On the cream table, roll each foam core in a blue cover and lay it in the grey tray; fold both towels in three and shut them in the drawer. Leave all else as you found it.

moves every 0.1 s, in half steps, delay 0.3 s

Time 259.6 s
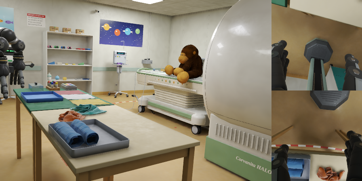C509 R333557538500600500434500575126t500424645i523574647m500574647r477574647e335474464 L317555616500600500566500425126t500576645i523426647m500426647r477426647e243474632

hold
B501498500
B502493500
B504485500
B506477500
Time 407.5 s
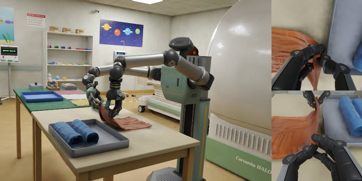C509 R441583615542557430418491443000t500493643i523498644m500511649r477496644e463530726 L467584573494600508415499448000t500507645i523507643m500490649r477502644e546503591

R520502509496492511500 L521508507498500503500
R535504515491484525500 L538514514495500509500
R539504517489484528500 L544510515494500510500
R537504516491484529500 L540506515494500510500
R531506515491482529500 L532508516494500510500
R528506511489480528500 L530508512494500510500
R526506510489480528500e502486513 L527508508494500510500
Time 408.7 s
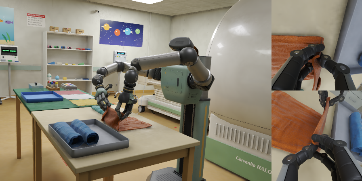C509 R454587620535563431447453429000t500493643i523498644m500511649r477496644e463526739 L480589579480598499416482449000t500507645i523507643m500490649r477502644e568500571

R521514512492482527500 L523514508494500510500
R521514512492480527500 L523514508495500509500
R520514509492480527500e502490505 L522516510493500508500
R517516510492480527500e503486499 L520518509493500508500
R517516510492478527500e502490501 L517518510495500509500
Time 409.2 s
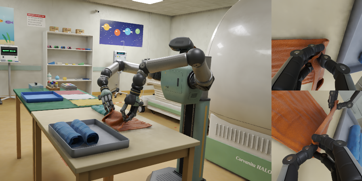C509 R460590622531566431475436428000t500493643i523499644m500511649r477496644e464524743 L486592581471595494418472450000t500507645i523507643m500490649r477502644e576501566

R516516509493480526500e500498500 L516516509495500509500
R510510508496490516500 L512510507
R504502505499496506500
hold
R502498501
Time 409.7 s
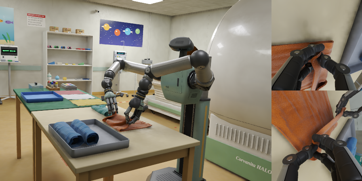C509 R464595624527568431507428431000t500494643i523499644m500511649r477496644e464522745 L491597583463592489421463452000t500507645i523507643m500490649r477502644e580503563

R503500502
R509506505501496507500 L508504502498500503500
R514514508498492515500 L515512506496500507500
R516516509497490517500 L518516508495500509500
R513514510497490517500 L516514509496500507500
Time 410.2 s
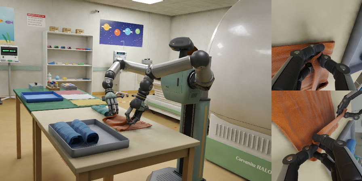C509 R465596625526568432510428432000t500494643i523499644m500511649r477496644e464522745 L491598584463592489421462452000t500507645i523507643m500490649r477502644e581504563

R510508506 L510510506
L504502500499500502500
hold
L502498501
R501498503t500507497
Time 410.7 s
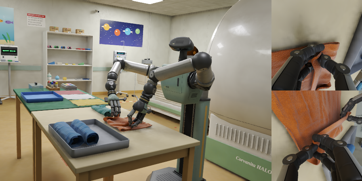C509 R468600626522570432524429434000t500494643i523499644m500511649r477496644e464522746 L494601585458590486423456453000t500507645i523507643m500490649r477502644e583506561

R499498506502500501500t500505498i500501501m500487495r500502501
R496498511503500504500t500503499i500502501m500488496
R495498513503500504500t500502499m500489496r500503501
R496500511503502502500t500501500i500502501r500502501
R496500511503502502500m500489496r500502501
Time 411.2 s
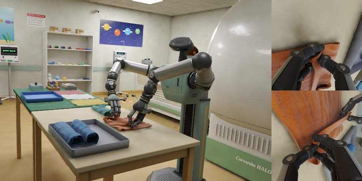C509 R468600627522571433524429434000t500493644i523500645m500511650r477497644e464522746 L494602585457589486423456454000t500507645i523507643m500490649r477501644e583506561

R496498511503500502500
R496498511t500501500m500495498
R497498510503500502500
R497498510t500501500
R497498510503502502500r500501501
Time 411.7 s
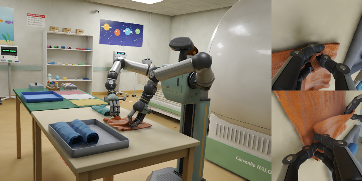C509 R466600630520573435525432431000t500492644i523502646m500506648r477500645e465520747 L494602585457589486423456453000t500507645i523507643m500490649r477502644e583506561

hold
R501498503
Rt500501500
Ri500501501m500497499r500502500
Rm500497499
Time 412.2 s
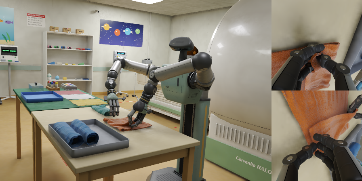C509 R465600632519575436525434429000t500492645i523503647m500507648r477502646e465519748 L494601585457589486423456453000t500507645i523507643m500490649r477502644e583506561

Ri500501500m500497498r500502500
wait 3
R500486504501488510500r500501500 Lt500487493i500499500m500514494
R496472507505478519500t500496500i500506501m500502499r500506500 Lt500495496i500492502m500507496r500494501
R496466507506476522500t500489500i500514501m500509499r500514500e511456481 Lt500508499i500482503m500496497r500484502
R497470505508476523500t500485500i500514500m500510499r500517500 Lt500516500i500477503m500489498r500483502
R496476503508476523500t500487500i500514500m500513500r500514500 Lt500518502i500483502m500489499r500483502
R496480500506476522500 L503498502t500513501i500485501m500491500r500488501
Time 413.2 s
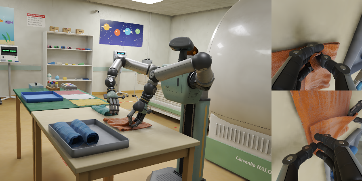C509 R464597633518578440538438431000t500491645i523506646m500508647r477506646e466516747 L494601585457589486423456453000t500507644i523504644m500489648r477500644e583506561

R497484498507474520500 L510498506t500506501m500496500r500492501
R497486496509472517500 L519496511t500502500m500499500
R498488492510470515500 L525496512
R497488489510470515500 L525496512
R496488486510472515500 L524496514
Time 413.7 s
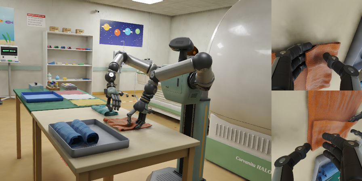C509 R462591633515585450565453440027t500477645i523521647m500521647r477522646e469506741 L495601586457589486423456453028t500523645i523480646m500478647r477479647e584506561

R496490486510472515500 L524498514e506492501
R496490486508472514500e512488450 L524498514
R498492487508472514500e511492451 L520494513501500498500
R499494486510470515500 L510478508503498490500
R497494485509472517500 L500464500508498482500
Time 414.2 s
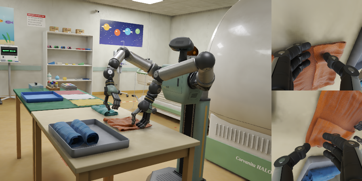C509 R461589630516591462585468457028t500476645i523522647m500522647r477522646e472499729 L502601589457589486423456453028t500524645i523478646m500478647r477478647e587505560

R497494485509472517500e519492449 L493462496508498477500
R496496486508470514500e517500450 L490466494508498477500
R498500487509470509500e517502450 L480472491510500478500
R497500489510470508500e518504448 L471478486510500478500
R497500489510470503500e517510445 L462482479508498477500
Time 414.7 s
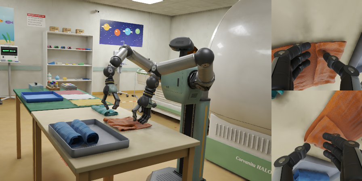C509 R460587626511596474597484481028t500476645i523522647m500522647r477522646e477495716 L503594589470595490419469450028t500524645i523478646m500478647r477478647e586500563

R500502488511468501500e519512444 L455484475508498477500
R500504488510468503500e521514441 L455490475509500480500
R500506488510468503500e524518440 L456494476509500480500
R500506488509468500500e525524438 L459502475508500482500
R499506490509468500500e528526438 L458506477505500482500
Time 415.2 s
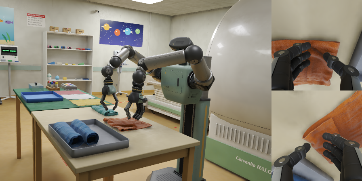C509 R458588622513598487599488508028t500476645i523522647m500522647r477522646e482496702 L494589584491600499415491448028t500524645i523478646m500478647r477478647e573497570

R500508488510468503500e532528438 L461512476505500482500
R500510488510468503500e538528436 L462514481505500482500
R500512488508468502500e540530437 L476508489503500490500
R501510489508470502500
R506504494505482503500
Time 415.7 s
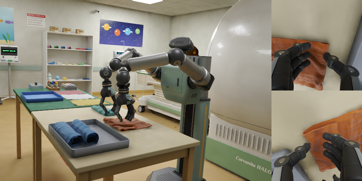C509 R457590619513599500592488537028t500476645i523522647m500522647r477522646e489501687 L483591577510599506415511448028t500524645i523478646m500478647r477478647e552501584

R504498500
R500498504500500500500
hold
hold
hold
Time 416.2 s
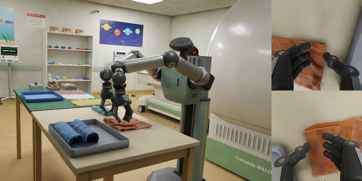C509 R457592617511599507585486552028t500476645i523522647m500522647r477522646e496505677 L481592576512599507415514448028t500524645i523478646m500478647r477478647e545505591

hold
L503496504
hold
hold
hold
